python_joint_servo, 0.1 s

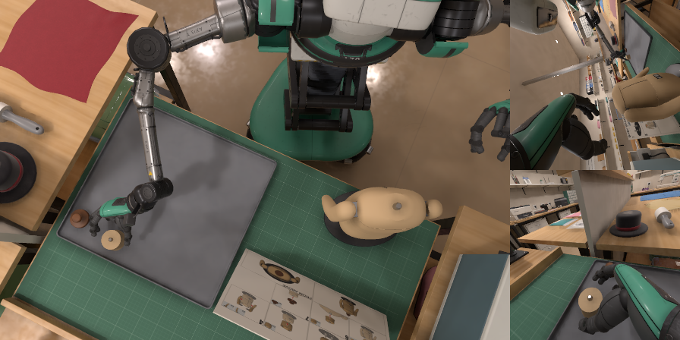R joints 108 72 -116 82 35 -65 157, 604 -619 53, 68 -21 -70, -30 -95 -1, 76, tips 15 1 125, 24 92 126, 6 93 125, -10 40 66, -21 39 60. L joints 150 121 -108 138 135 -46 -101, 409 258 334, 93 -26 -28, 18 95 -26, 46, tips 15 -17 125, 24 -77 126, 6 -78 125, -10 -40 66, -21 -39 60. Torso joints 181. Base. Camera 642 -234 1187, -20 0 -98, -3 100 0
right.servo_j([1.887, 1.263, -2.032, 1.435, 0.603, -1.134, 2.744])
right.gripper.move(0.076)
right.move_thumb(0.015, 0.001, 0.125)
right.move_index(0.024, 0.092, 0.126)
right.move_middle(0.006, 0.093, 0.125)
right.move_ring(-0.010, 0.040, 0.066)
right.move_little(-0.021, 0.039, 0.060)
left.servo_j([2.626, 2.112, -1.882, 2.416, 2.350, -0.810, -1.759])
left.gripper.move(0.046)
left.move_thumb(0.015, -0.017, 0.125)
left.move_index(0.024, -0.077, 0.126)
left.move_middle(0.006, -0.078, 0.125)
left.move_ring(-0.010, -0.040, 0.066)
left.move_little(-0.021, -0.039, 0.060)
torso.move(0.181)
base.move(0.000, 0.000, 0.000)

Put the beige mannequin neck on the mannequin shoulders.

right.servo_j([1.854, 1.237, -2.037, 1.397, 0.601, -1.106, 2.768])
right.move_ring(-0.010, 0.040, 0.067)
left.servo_j([2.628, 2.111, -1.877, 2.416, 2.351, -0.812, -1.753])
left.move_middle(0.006, -0.077, 0.125)
left.move_ring(-0.010, -0.040, 0.065)
left.move_little(-0.021, -0.040, 0.059)
torso.move(0.179)
